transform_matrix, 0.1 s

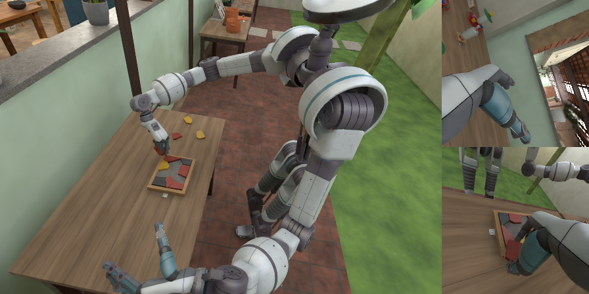R 615 -159 81, 3 -3 -100, -60 80 -4, 36, tips 21 19 153, 22 95 155, 9 55 79. L 607 476 347, 59 -80 13, -80 -54 26, 119, tips 21 13 152, 30 -130 154, 6 -130 154. Base. Camera 474 748 949, -14 -72 -68, -99 11 9
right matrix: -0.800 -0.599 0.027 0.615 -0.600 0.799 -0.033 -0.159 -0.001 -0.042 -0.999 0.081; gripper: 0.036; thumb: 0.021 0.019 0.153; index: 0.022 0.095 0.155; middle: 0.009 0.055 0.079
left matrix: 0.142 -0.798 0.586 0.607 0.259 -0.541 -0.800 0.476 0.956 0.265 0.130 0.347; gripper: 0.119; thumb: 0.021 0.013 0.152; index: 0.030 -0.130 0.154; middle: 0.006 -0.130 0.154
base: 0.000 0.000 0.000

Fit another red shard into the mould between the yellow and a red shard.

right matrix: -0.587 -0.809 0.040 0.610 -0.810 0.586 -0.036 -0.125 0.006 -0.053 -0.999 0.082; gripper: 0.021; thumb: 0.021 0.026 0.152; index: 0.022 0.087 0.154
left matrix: 0.141 -0.799 0.585 0.607 0.258 -0.541 -0.801 0.476 0.956 0.264 0.130 0.347
